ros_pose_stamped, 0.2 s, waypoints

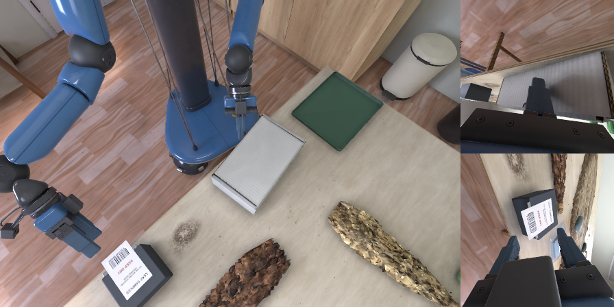R 501 -531 860, 73 15 -67, 65 13 74, 68. L 424 -59 773, 60 -35 -72, 49 87 0, 0. Base. Camera 700 -264 1440, -33 19 -92, 54 84 -2
right_pose: {position: {x: 0.5008, y: -0.5307, z: 0.8596}, orientation: {x: 0.578, y: 0.707, z: 0.317, w: 0.256}}
right_gripper: {position: 0.0684}
left_pose: {position: {x: 0.4241, y: -0.0594, z: 0.7730}, orientation: {x: 0.236, y: 0.897, z: -0.097, w: 0.362}}
left_gripper: {position: 0.0000}
base: {forward: 0.0000, left: 0.0000, turn_left: 0.000}

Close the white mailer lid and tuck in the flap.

right_pose: {position: {x: 0.5010, y: -0.5307, z: 0.8594}, orientation: {x: 0.578, y: 0.707, z: 0.318, w: 0.256}}
left_pose: {position: {x: 0.4380, y: -0.0564, z: 0.7732}, orientation: {x: 0.235, y: 0.897, z: -0.097, w: 0.362}}
left_gripper: {position: 0.0005}
base: {forward: 0.0001, left: 0.0002, turn_left: 0.000}
